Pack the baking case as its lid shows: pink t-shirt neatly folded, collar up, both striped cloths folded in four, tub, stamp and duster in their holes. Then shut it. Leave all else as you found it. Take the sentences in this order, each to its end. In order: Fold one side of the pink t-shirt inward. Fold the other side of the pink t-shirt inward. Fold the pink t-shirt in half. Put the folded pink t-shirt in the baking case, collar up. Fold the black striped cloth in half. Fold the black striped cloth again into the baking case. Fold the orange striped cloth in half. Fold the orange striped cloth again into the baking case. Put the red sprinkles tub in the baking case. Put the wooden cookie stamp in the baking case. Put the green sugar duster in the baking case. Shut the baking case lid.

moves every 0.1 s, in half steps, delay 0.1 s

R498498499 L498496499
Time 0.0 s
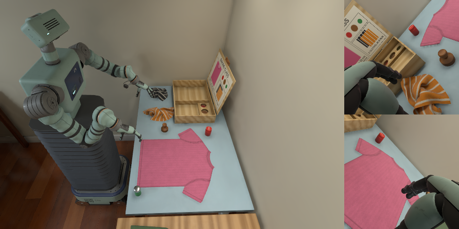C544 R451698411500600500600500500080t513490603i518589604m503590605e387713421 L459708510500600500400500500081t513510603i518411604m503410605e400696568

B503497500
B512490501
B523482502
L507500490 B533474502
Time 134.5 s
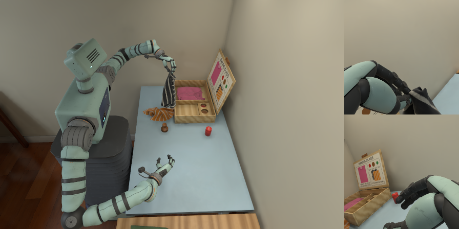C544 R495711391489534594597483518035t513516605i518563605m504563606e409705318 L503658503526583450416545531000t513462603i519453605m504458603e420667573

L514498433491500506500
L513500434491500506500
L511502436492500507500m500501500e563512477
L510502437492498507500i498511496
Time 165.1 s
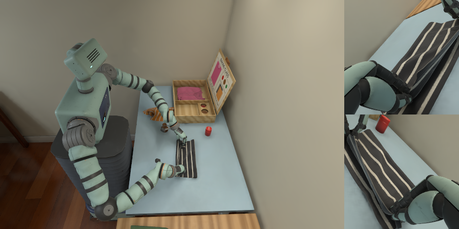C544 R515754395502598518594491534000t511537605i520538604m502539606e437707328 L521754445500598482412509547000t514461603i519453606m504460604e462701529

R499496502490500513500 L498496499509504512500
hold
R497496500
hold
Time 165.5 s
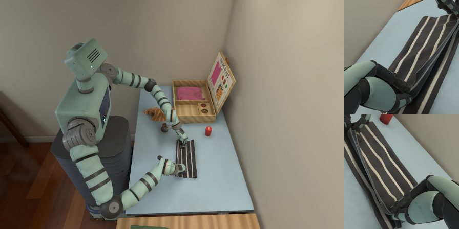C544 R515754395495599512594501534000t511537605i520538604m502539606e442705330 L520754445493599488413500550000t514461603i520454606m504460604e467696526

L499496502
Rt503518493m502493496 Li497512495
R499498502t503512495i497496498m502496497 L499498502t500493497i498509497m500499500
Rt502500498i498504500m501504499 Lt499503500i498502499m499494501
Rt501492500i499509501m501509500 Lt500509501i499497499m499492501
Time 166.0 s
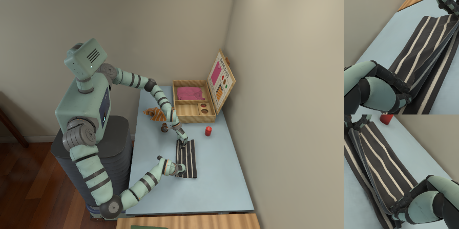C544 R515754395495599512594501534000t511537605i520538604m502539606e442705330 L520754445493599488413500550000t513461603i518453606m504460604e467696526

Rt502490500i499509501m500509500 Lt500510501m500491501
Rt502490501i499511500m500509500 Lt500510501i500497499m500493501
Ri498509499m501505499 Lt500505501i500498500m500494502
Rt500499500i499504500m501501500 Lt500501500i500499500m500498501
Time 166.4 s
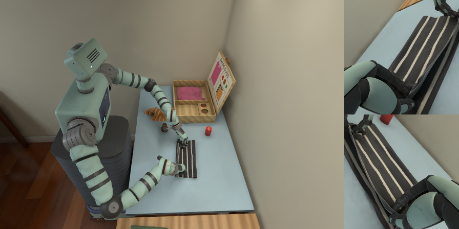C544 R515754395495599512594501534006t512529604i518547605m503549606e442705330 L520754445493599488413500550007t513470604i517450605m504451604e467697526

Rt500499500i500503500m501502500 Lt500503500i500497500m500496500
R499498502t500497500i501503501m500503500 Lt500503500i500497500
L497498500m500497500
hold
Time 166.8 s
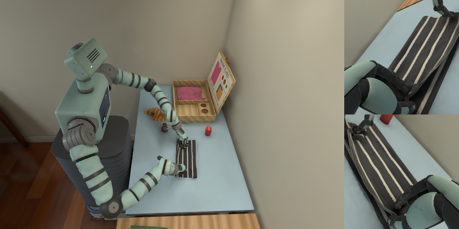C544 R515754395495599512594501534013t513527605i518552605m504552605e442705330 L520754445493599488413500550014t513474604i518447605m504448605e467697526

Ri500501500m500501500 L499498502t500501500i500499500m500499500
Rm500501500 Lt500501500m500499500
Rt500499500 Li500499500
R497496500 L496498502t500501500
R494496501i500501500m500501500 Lt500501500m500499500
L496498502
